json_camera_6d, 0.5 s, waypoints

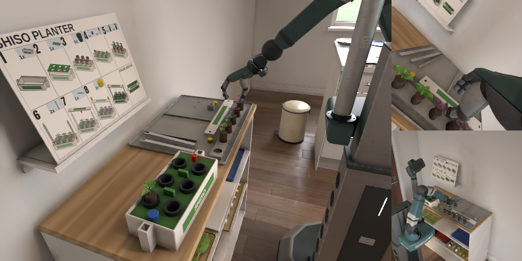R 158 -137 1071, -5 84 53, -93 -23 28, 45, tips 15 17 124, 21 77 125, 4 77 125. Base. Camera 1438, -4 -86 -51
{"arm": {"position": [0.158, -0.137, 1.071], "rotation": [-0.356, 0.486, -0.799, -0.933, -0.228, 0.277], "gripper": 0.045, "thumb": [0.015, 0.017, 0.124], "index": [0.021, 0.077, 0.125], "middle": [0.004, 0.077, 0.125]}, "base": [0.000, 0.000, 0.000]}

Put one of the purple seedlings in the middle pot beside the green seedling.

{"arm": {"position": [0.158, -0.137, 1.071], "rotation": [-0.354, 0.485, -0.799, -0.934, -0.227, 0.276], "gripper": 0.045, "thumb": [0.015, 0.017, 0.124], "index": [0.021, 0.077, 0.125], "middle": [0.004, 0.077, 0.125]}, "base": [0.016, 0.000, 0.004]}
